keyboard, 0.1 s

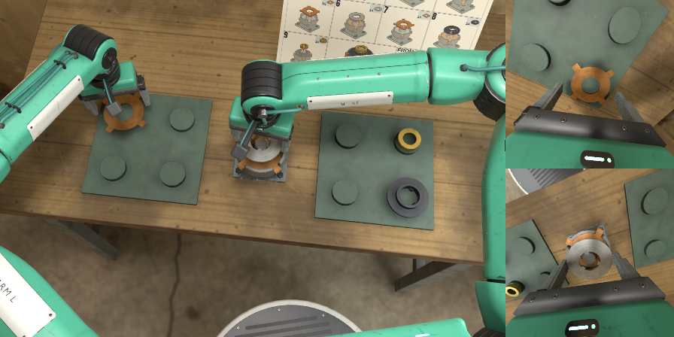R 14 937 400, -1 100 0, -97 0 24, 86. L -287 990 507, 1 100 0, -98 1 -19, 102. Camera 1049, 0 94 34, 100 0 0

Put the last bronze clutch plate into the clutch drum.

R> x9 L> a1
